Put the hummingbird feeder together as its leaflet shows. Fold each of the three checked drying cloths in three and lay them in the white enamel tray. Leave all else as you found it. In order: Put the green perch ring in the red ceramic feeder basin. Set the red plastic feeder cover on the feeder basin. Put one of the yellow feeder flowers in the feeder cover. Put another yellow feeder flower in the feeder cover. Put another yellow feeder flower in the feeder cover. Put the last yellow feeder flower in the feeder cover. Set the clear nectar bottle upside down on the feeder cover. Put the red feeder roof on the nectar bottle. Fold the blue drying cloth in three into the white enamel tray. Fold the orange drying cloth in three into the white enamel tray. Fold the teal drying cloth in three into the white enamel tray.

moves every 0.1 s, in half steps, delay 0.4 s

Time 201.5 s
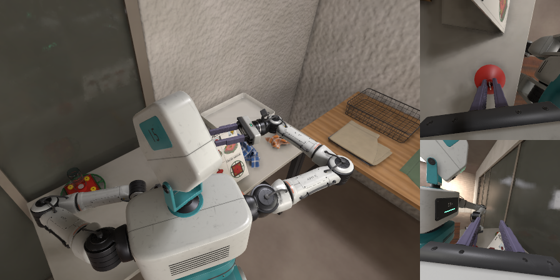C543 R504676441405500469469500595055e615680403 L437764395500600500581500441017e365697373

L442460536499512501500
L439460536499514501500
L439460536500514500500
L440462535500512500500
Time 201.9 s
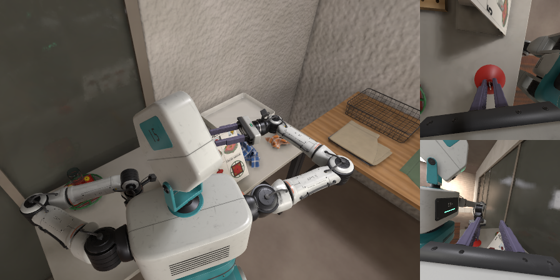C543 R504676441405500468468500595055e615680403 L431750398500600500579500439017e361689370

L442462536501512501500
L441460538501514501500
L439460536500512500500
L438466535499510501500
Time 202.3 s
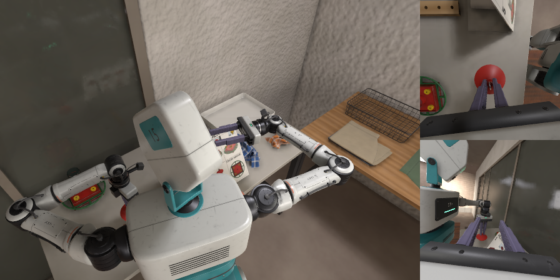C543 R504676441405500469469500595055e615680403 L418741406501600500572499431017e357684362

L436470536500506503500
L433474536
L432480535501502501500
L430482534
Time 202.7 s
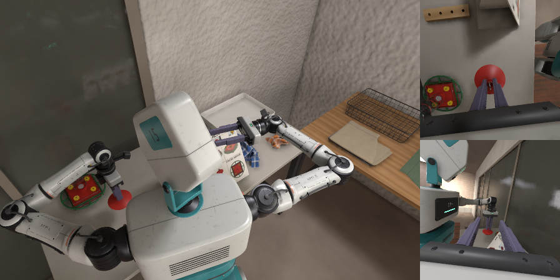C543 R504676441405500469469500595055e615680403 L405733414501600500566499425017e356681359

L429480535
L432478535
L432480535e505484510
L431480537
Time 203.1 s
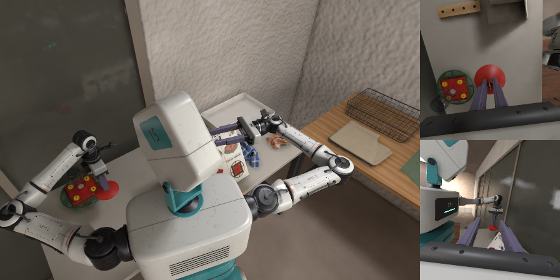C543 R504676441405500469469500595055e615680403 L391727421501600499563499422017e356680358

L431480537e508478515
L432484535e509476519
L432490538e514480532
L434498545e520488540
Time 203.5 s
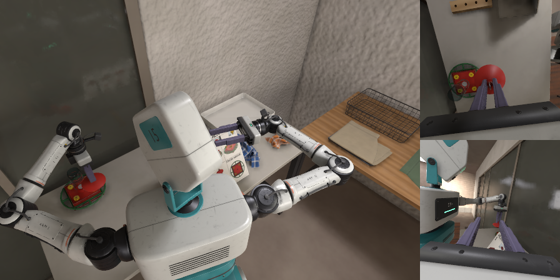C543 R504677441405500469469500595055e615680403 L376723429501600500563499422017e356677360

L435504549e524490547
L437506548
L441512543
L463522528
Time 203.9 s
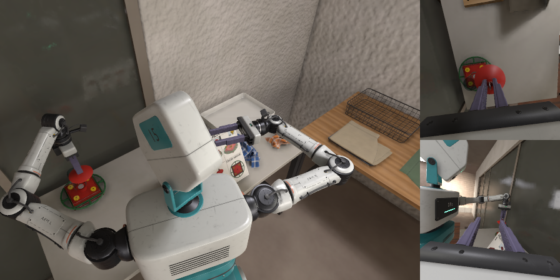C543 R504676441405500469469500595055e615680403 L361719437501600500563499422017e359673365

L489530512
L499522501
hold
hold
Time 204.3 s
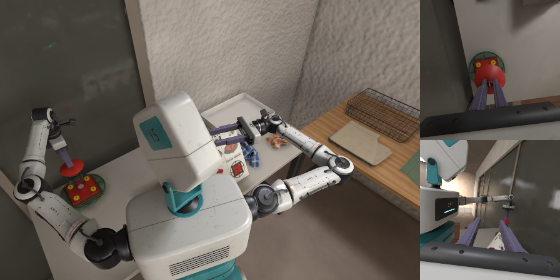C543 R504676441405500469469500595055e615680403 L347721447501600500563499422017e366671377

hold
hold
hold
hold
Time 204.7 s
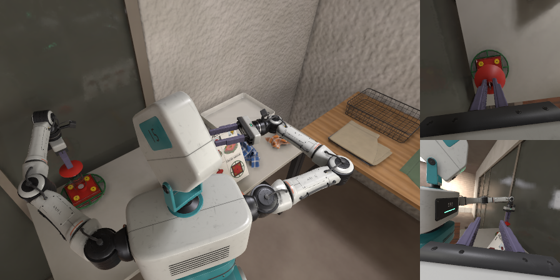C543 R504676441405500469469500595055e615680403 L345725448500600500563500422017e366673377

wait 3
L500504500
L500506500
L500508500
L500506500
L500506500
L500506500
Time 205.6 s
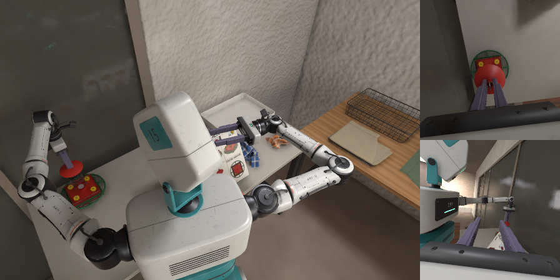C543 R504676441405500468468500595055e615680403 L346725448500600500563500422017e366673377

L500506500
L500506500
L500506500
L500506500
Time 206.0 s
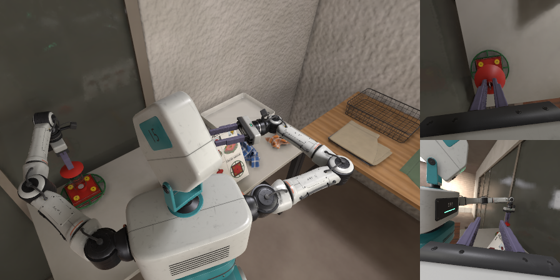C543 R504676441405500468468500595055e615680403 L346727448500600500563500422017e366673377

L500504500
L500504500
hold
hold
